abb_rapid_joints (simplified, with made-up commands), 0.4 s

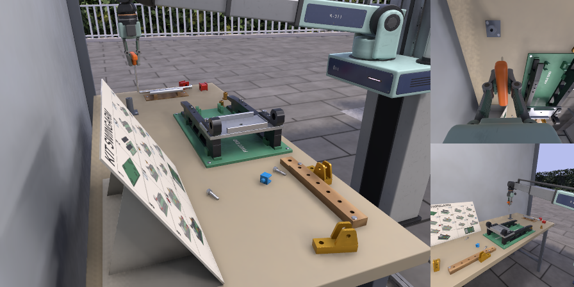R joints 15 97 222 222 1 -98 73, 915 -225 1020, -1 3 -100, -100 -4 1, 16. Torso joints 642. Base. Camera 1010 989 1237, -28 -86 -43, -95 32 -3
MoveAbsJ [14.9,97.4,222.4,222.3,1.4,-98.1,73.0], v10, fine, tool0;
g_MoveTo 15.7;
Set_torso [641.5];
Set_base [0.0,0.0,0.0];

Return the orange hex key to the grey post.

MoveAbsJ [18.5,95.6,245.3,245.3,1.0,-96.0,71.8], v300, fine, tool0;
g_MoveTo 0.0;
Set_base [0.0,-0.1,0.0];
